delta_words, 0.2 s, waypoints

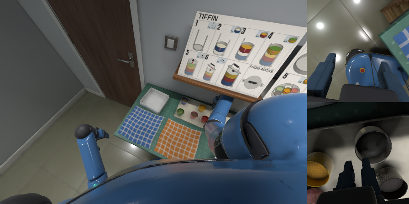R 503 780 457, -1 100 -1, 91 0 -41, 15. L -348 748 211, -4 99 14, 96 0 28, 70. Base. Camera 852, 0 83 56, 100 0 0

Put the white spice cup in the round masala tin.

R right 26 away 8 tipaway 0 L right 0 B500500500
